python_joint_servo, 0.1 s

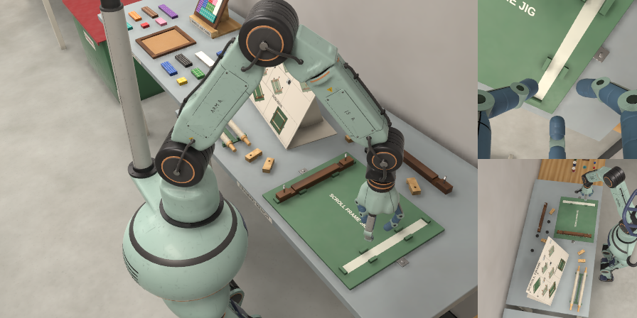R joints 43 26 115 6 36 42, 321 -304 124, 0 0 -100, 0 -100 0, 46, tips 0 -31 147, 27 15 147, -26 15 146. Torso joints 314. Base. Camera -274 -829 1047, 33 67 -66, 86 -51 -10
arm.servo_j([0.754, 0.446, 2.002, 0.098, 0.637, 0.738])
arm.gripper.move(0.046)
arm.move_thumb(0.000, -0.031, 0.147)
arm.move_index(0.027, 0.015, 0.147)
arm.move_middle(-0.026, 0.015, 0.146)
torso.move(0.314)
base.move(0.000, 0.000, 0.000)

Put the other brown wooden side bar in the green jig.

arm.servo_j([0.726, 0.453, 1.988, 0.094, 0.641, 0.770])
arm.gripper.move(0.051)
arm.move_thumb(0.000, -0.035, 0.146)
arm.move_index(0.031, 0.017, 0.147)
arm.move_middle(-0.030, 0.017, 0.146)
